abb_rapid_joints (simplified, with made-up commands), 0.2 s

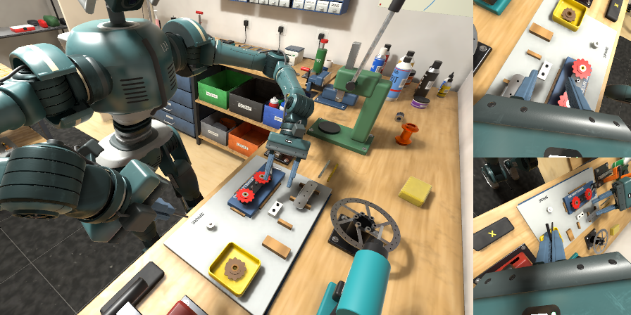R joints 93 71 -82 104 -58 80 -135, 430 -251 209, 1 57 -82, 21 80 56, 3. L joints 77 41 -84 94 -79 52 -31, 516 55 95, 13 -64 -76, -98 -22 2, 54. Torso joints 446. Base. Camera 678 -404 557, -42 65 -64, 82 57 3
T_ROB_R: MoveAbsJ [92.8,71.0,-82.4,103.9,-57.8,79.5,-134.5], v10, fine, tool0;
T_ROB_R: g_MoveTo 3.1;
T_ROB_L: MoveAbsJ [77.1,40.5,-83.9,93.9,-79.1,52.2,-31.3], v10, fine, tool0;
T_ROB_L: g_MoveTo 53.7;
Set_torso [446.0];
Set_base [0.0,0.0,0.0];

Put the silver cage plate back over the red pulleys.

T_ROB_R: g_MoveTo 0.3;
T_ROB_L: MoveAbsJ [74.0,38.9,-79.4,80.5,-68.9,59.4,-52.6], v300, fine, tool0;
Set_base [-0.1,0.1,0.0];
